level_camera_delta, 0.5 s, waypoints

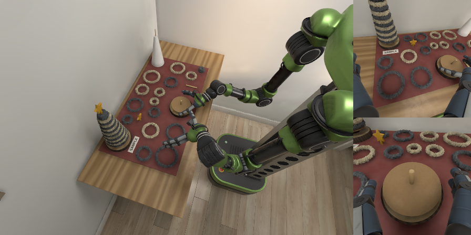R 61 882 620, -85 50 17, 15 -7 99, 126, tips 0 -81 142, 12 80 144, -12 80 143. L 23 713 364, -72 50 49, 56 0 83, 126, tips 0 103 127, 12 -101 129, -12 -101 129. Base. Camera 1771, 3 86 50, 100 -3 0

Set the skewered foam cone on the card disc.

R460450590501506512498t500514503i500486503m500490504 L500500500500500500500t500500500i500499499m500499499 B500501500
